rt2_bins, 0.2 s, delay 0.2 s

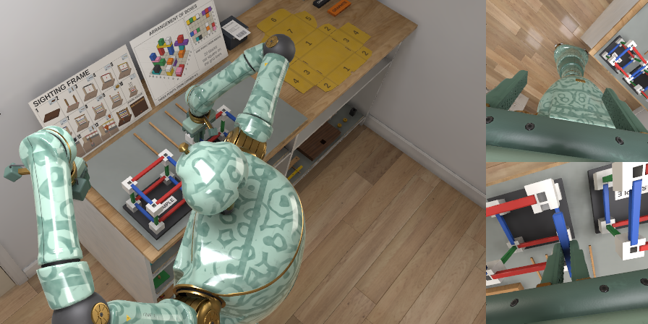R 215 -439 234, 1 0 -100, 49 87 0, 11. L 326 123 674, -1 0 -100, 0 -100 0, 110. Base. Camera -59 533 1612, 6 -55 -83, -97 -24 9

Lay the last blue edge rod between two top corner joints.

0 127 127 127 128 128 128 255 128 128 128 128 128 128 0 128 128 128
